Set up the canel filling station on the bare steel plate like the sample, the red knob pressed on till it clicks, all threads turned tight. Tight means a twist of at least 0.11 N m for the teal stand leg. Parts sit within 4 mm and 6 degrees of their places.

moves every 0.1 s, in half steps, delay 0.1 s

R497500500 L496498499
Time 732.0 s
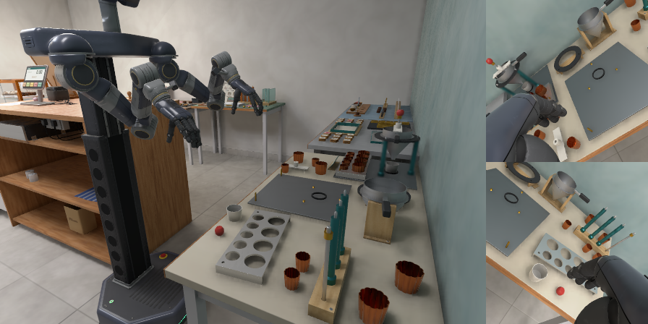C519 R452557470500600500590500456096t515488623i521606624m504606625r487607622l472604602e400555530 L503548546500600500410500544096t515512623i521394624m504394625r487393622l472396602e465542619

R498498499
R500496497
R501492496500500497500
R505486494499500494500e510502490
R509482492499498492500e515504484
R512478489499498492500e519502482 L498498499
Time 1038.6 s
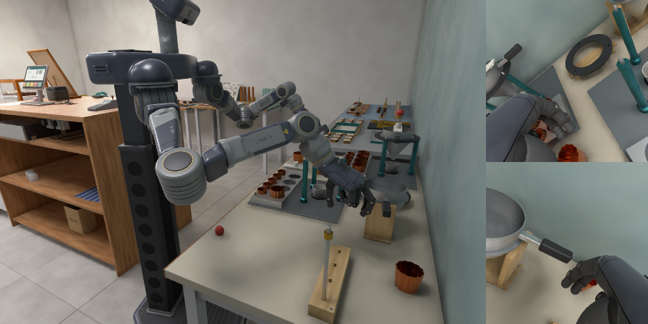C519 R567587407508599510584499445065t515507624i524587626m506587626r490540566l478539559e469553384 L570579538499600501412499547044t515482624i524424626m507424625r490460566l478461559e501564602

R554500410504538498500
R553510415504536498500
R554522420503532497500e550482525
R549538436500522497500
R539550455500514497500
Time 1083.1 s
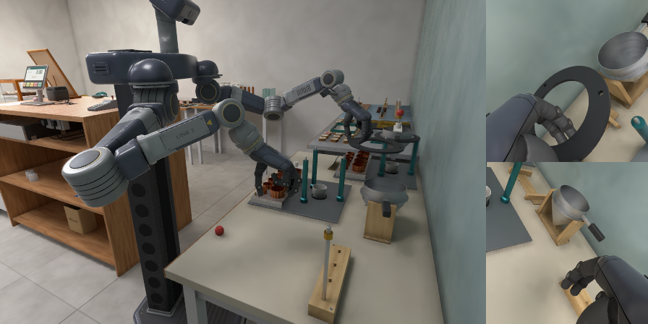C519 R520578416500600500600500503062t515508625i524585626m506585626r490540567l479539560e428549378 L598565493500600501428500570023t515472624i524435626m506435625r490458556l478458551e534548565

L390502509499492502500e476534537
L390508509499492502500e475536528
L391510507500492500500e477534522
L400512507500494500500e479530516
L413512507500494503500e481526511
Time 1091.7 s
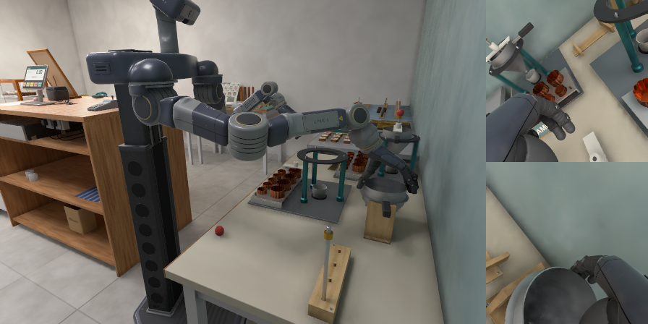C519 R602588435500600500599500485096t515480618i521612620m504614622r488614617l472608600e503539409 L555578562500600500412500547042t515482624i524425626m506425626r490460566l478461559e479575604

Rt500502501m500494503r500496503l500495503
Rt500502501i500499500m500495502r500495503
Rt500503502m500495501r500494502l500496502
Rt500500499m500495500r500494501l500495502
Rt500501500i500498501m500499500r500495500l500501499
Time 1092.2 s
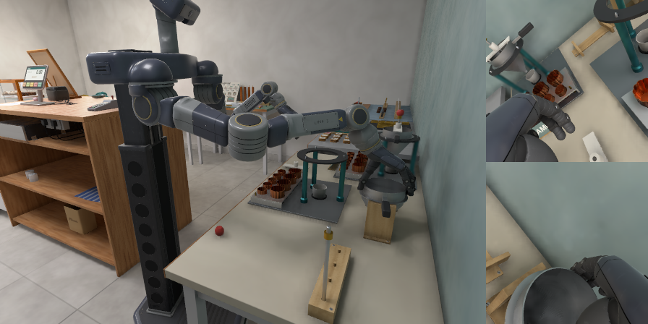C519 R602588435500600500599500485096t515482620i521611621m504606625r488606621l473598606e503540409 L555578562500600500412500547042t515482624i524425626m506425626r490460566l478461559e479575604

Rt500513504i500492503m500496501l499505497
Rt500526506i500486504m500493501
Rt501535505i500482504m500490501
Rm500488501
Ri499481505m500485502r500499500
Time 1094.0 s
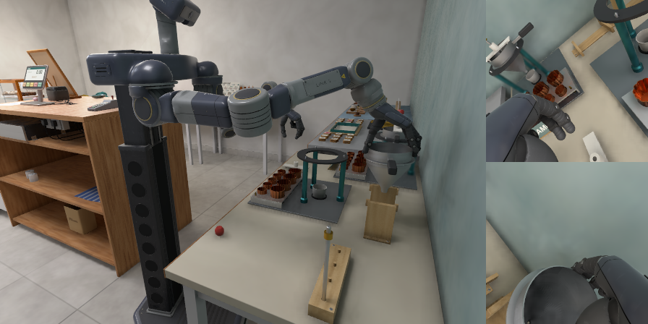C519 R600557437500600500599500485096t516487622i521611621m504608625r487602622l473598606e504524409 L555578562500600500412500547042t515482624i524425626m506425626r490460566l478461559e479575604

R442452582500504500500e506472512
R437464588500504500500e506476515 Le498496499
R437468588500504500500e509476520
R438468589500504500500
R438470589500504503500
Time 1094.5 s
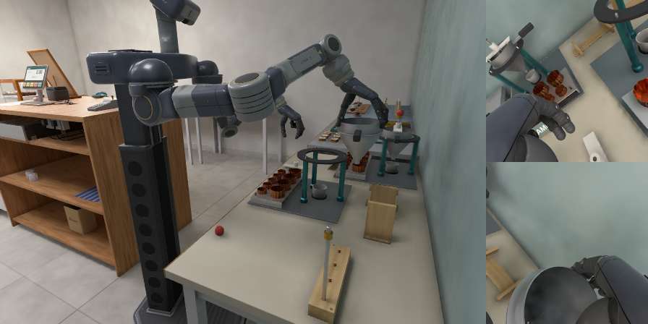C519 R586543459501600500598499481096t515487622i521611621m504608625r487603622l473598605e505516412 L555578562500600500412500547042t515482624i524425626m506425626r490460566l478461559e479574604

R438468589500504503500
R439476585500504500500t497527503i499477506
R452514566e514500534
R466556545500502500500e509522515
R482582519e506538502
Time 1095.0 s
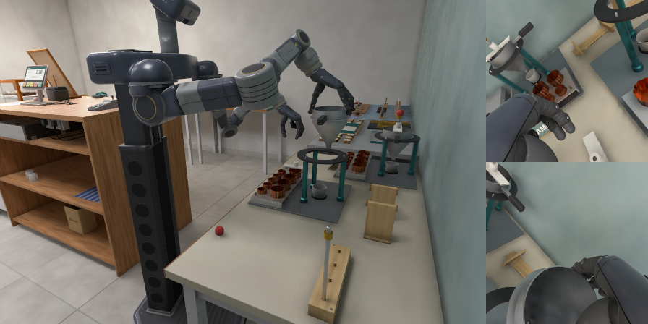C519 R571540483500600500597499477096t515487622i521611621m504608625r487603622l472598605e510513422 L555578562500600500412500547042t515482624i524425626m506425626r490460566l478461559e479574604

R493586502e502542494
R497568497
R497544497t497526503i500476506r501495501
R497520500
hold
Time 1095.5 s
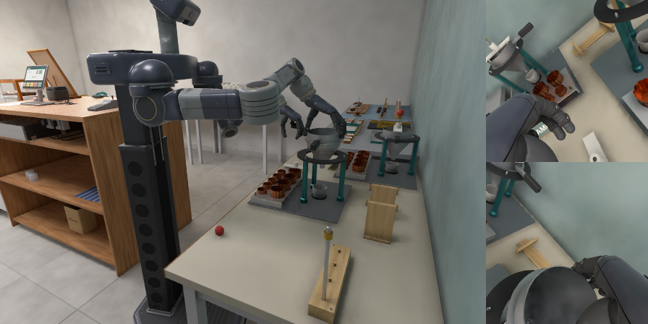C519 R569559485500600500597500476096t515487622i521611621m504608625r487603622l472599605e510522421 L555578562500600500412500547042t515482624i524425626m506425626r490460566l478461559e479575604

hold
R497496497
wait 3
Rt497525503m500481502
hold
hold
R494504498500500503500
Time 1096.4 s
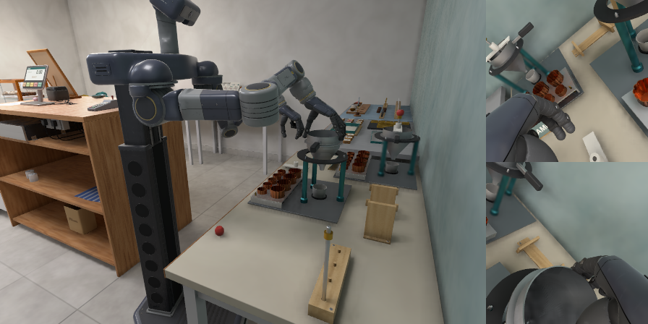C519 R569560486500600500597500477096t515487622i521611622m505608625r488602622l472599605e510523421 L555578562500600500412500547042t515482624i524425626m506425626r490460566l478461559e479575604

R493514497501500506500
R495522496501500506500
R497526497
R498528499t497524503i499475506r501495501
R498528499
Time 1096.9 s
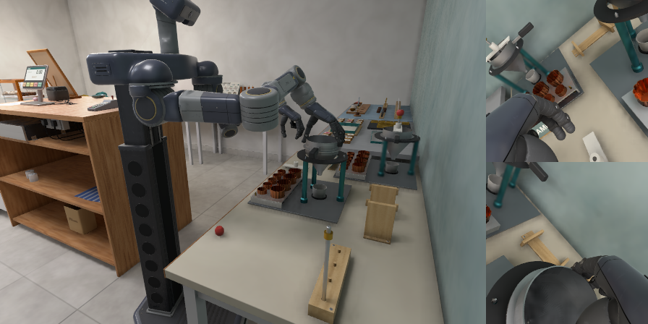C519 R569566485497600500597503477096t515487622i521611622m505608625r488602622l472599605e510526421 L555578562500600500412500547042t515482624i524425626m506425626r490460566l478461559e479575604

R496526499e498510496
R496522499t497518503i499482505m500486501r501497501l500501499e498506496
R497512497t499506502i500494502m500495501r500499500
Rt500499500i500501500m500501500r500501500
Rt500499500i500503499m500503499r500503500l499503498
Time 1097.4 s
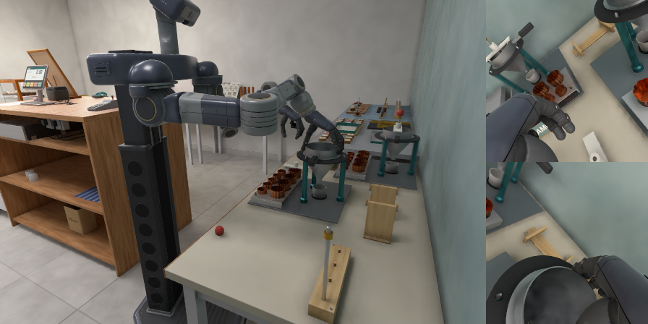C519 R569572485497600500597503477096t514484621i521610622m505608626r488602622l473598606e510528420 L555578562500600500412500547042t515482624i524425626m506425626r490460566l478461559e479575605

Rt501500500i500504498m500504498r500504500l499505497
Rt500499500i500504497m500505497r500505499l499506497
Rt500491495i500512491m500509493r500511494l500514491
Rt500489492i500507494m500507495r500510494
Rt499494495i500501498r500508495
Rt500500499i500495503m499500499r500504497
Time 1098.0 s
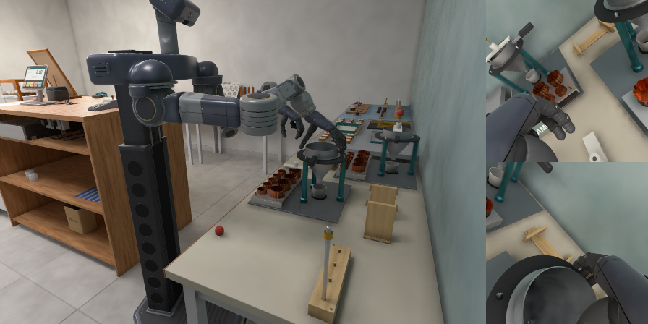C519 R569572485497600500597503477096t515475617i521622614m505618619r488614617l473608600e510528420 L555578562500600500412500547042t515482624i524425626m506425626r490460566l478461559e479575605

Rl499504497
hold
Rr500501500l499504497
Rl499504497
hold
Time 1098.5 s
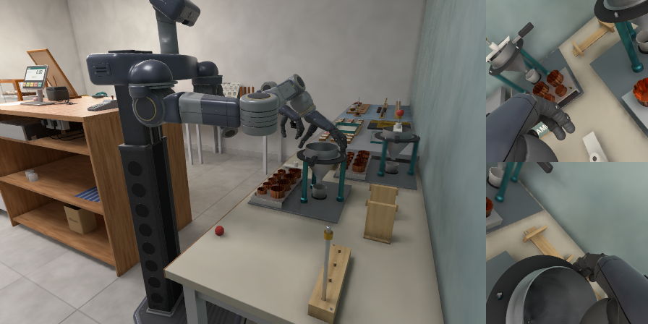C519 R569572485497600500597503477096t515476616i521617617m504618618r487618614l473612597e510529420 L555578562500600500412500547042t515482624i524425626m506425626r490460566l478461559e479575605

R497496500 L498502499i500501500m500501500
R497480497l500501499 L503516500500496500500t500495499i500503499m500503499r500500499
R495464493 L507534501500488500500t500498500i500502500m500501500r499500500
R487458469500498500500 L513556503500480500500t500496500i500502500m500502500
R475458442501494498500 L517572504500476500500t500501500i500499500m500499500e470536461
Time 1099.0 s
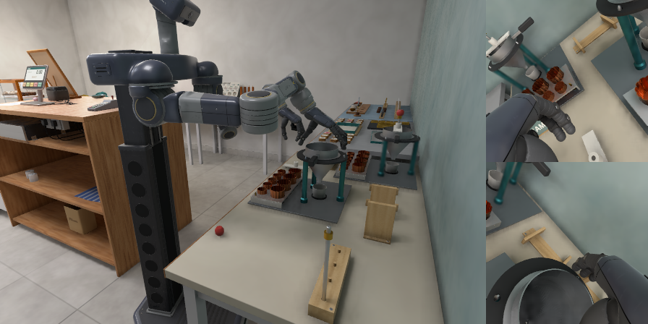C519 R568568485497600500597503477096t515476616i521617617m504618618r487619615l472614595e510527420 L556582562500600500410500543037t515479624i524427625m506427625r490460566l478461559e478577603

R468462418501492498500 L517578504501476498500t500501500e470536458
R463462406500490500500 L516576503501476498500i500499500r501500500e474534459
R459464401500488500500 L513560503501480498500
R461462402501490498500e433498418 L510538503501486498500
R461464402500490500500e431498426 L504518501
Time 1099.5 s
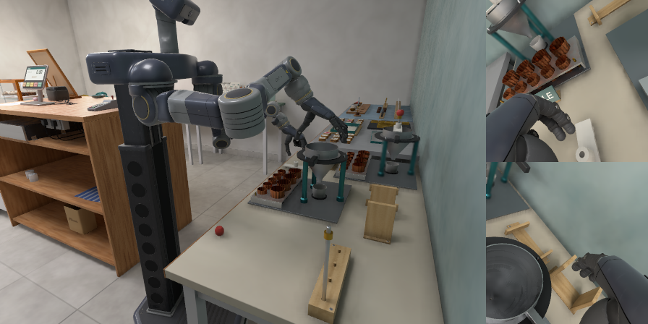C519 R560557463498600501599502484096t515476616i521617617m504618618r487619615l472614595e498525400 L561602564500600500403500523039t515480624i524426625m506426625r490460566l478461559e471587592

R461462402498490499500e426500433 L500504500500498500500
R460464403498490499500e422504440
R461464405500490500500e420506446 L497498500
R463464403500490500500e423512456
R463464403500490500500e422510463
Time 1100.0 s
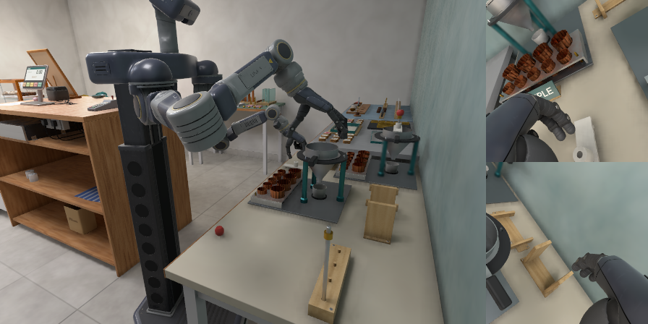C519 R550548437499600500600501494096t515476616i521617617m504618618r487619615l472614595e476525382 L562605564500600500402500520039t515480624i524426625m506426625r490460566l478461559e470588591

R465466410500490500500 Le501498498
R467470422500492500500
R475478442500494500500
R483482461498496499500
R489494481
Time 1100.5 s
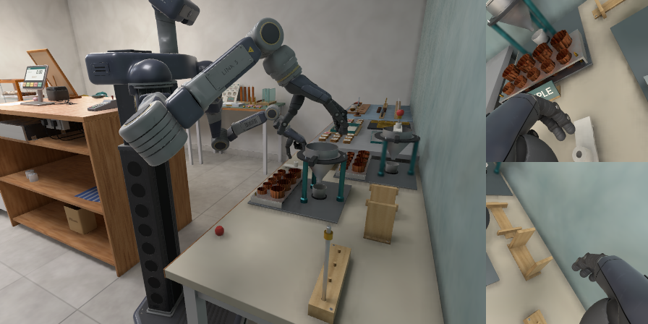C519 R541539414500600501600500502096t515476616i521617617m504618618r487619615l472614595e460528375 L562605564500600500402500520039t515480624i524426625m506426625r490460566l478461559e470588591

R497498495500500500500
hold
hold
hold
hold
R497498503
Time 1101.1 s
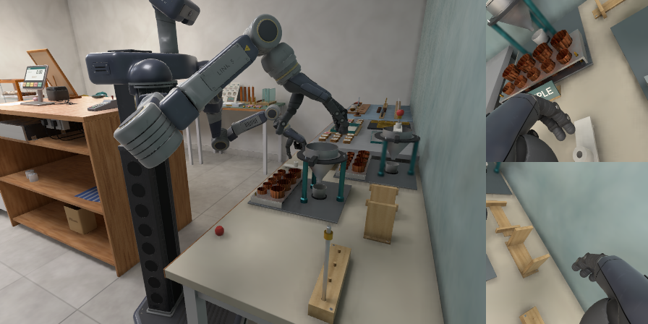C519 R540538412500600500600500503096t515476616i521617617m504618618r487619615l472614595e458529375 L562605564500600500402500520039t515480624i524426625m506426625r490460566l478461559e470588591

R499500504
Re500492500
hold
hold
hold
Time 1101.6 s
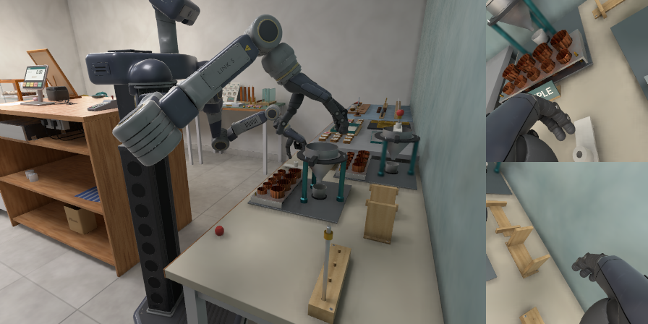C519 R540539412500600500600500503096t515476616i521617617m504618618r487619615l472614595e458528375 L562605564500600500402500520039t515480624i524426625m506426625r490460566l478461559e470588591

L499516502
L500534503t500497500i500504500m500504500
R497498500 L499540502t500496500i500505500m500505500
L499536502t500496500i500505500
L497522503t500497500i500505500m500505500
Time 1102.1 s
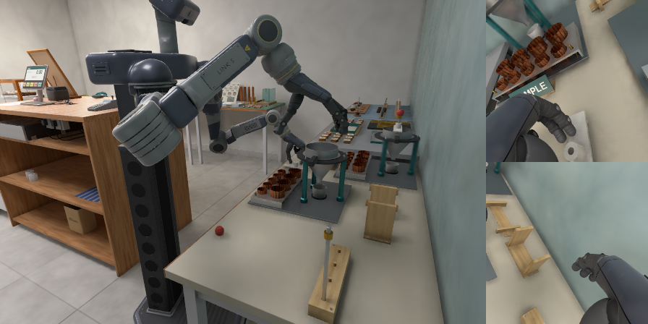C519 R540539412500600500600500503096t515476616i521617617m504618618r487619615l472614595e458528375 L562612564500600500402500520032t515477624i524430625m506430625r490460566l478461559e468590587

Lt500497500i500505500m500505500
Lt500497500i500505500m500505500
Lt500497500i500505500m500505500
Lt500497500i500505500m500505500
Lt500496500i500505500m500505500
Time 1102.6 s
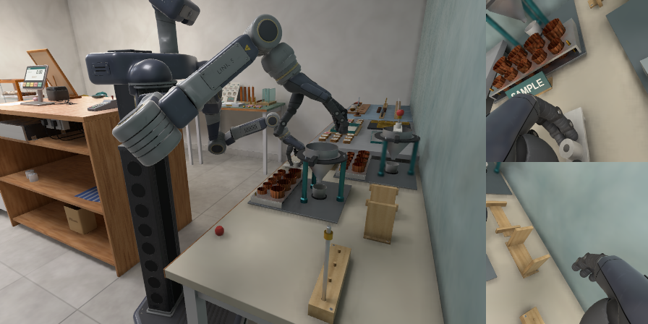C519 R540538412500600500600500503096t515476616i521617617m504618618r487619615l472614595e458528375 L562614564500600500402500520020t515472624i524438626m506438625r490460566l478461559e466591586

Li500505500m500505500
Lt500501500i500502500m500505500
Lt500497499i500502499m500501499
Lt500491498i499503498m500501498r500500498l500500499
L499500502t501488497i499504498m500502498r500500497l501500497
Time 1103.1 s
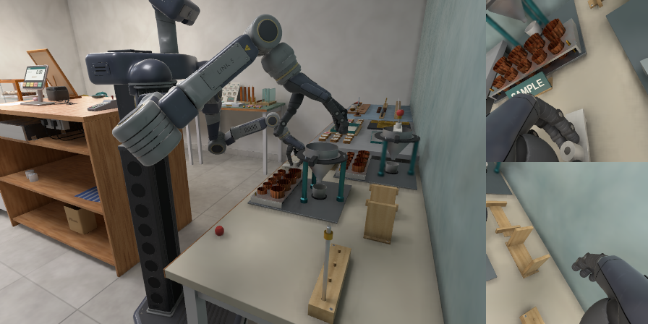C519 R540539412500600500600500503096t515476616i521617617m504618618r487619615l472614595e458528375 L562614564500600500402500520016t515472624i524441625m506442625r490460566l478461559e466591586

L499500502
L499500502i499506499m500505499r500500497l501499497
Lr500500497
Li499506498m500505498l500500498
Lt501489498i499506498r500500497l500500498
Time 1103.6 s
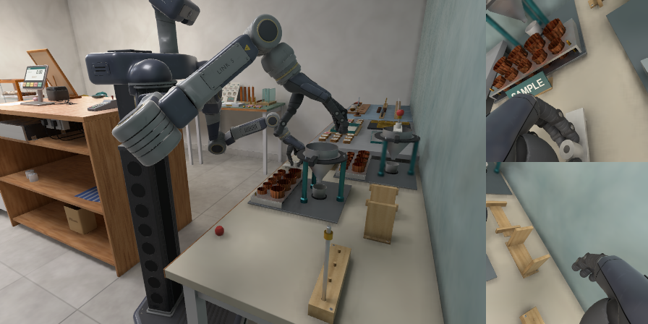C519 R540538412500600500600500503096t515476616i521617617m504618618r487619615l472614595e458528375 L562614565500600500402500520014t515470624i524441626m506442625r491460561l479460555e466591586

L497490500t501489497l500500498
L497472500r500499497l500499498
L499446502l500499498
L500420500e536468544
L498402499r499499499l500499499e547456553
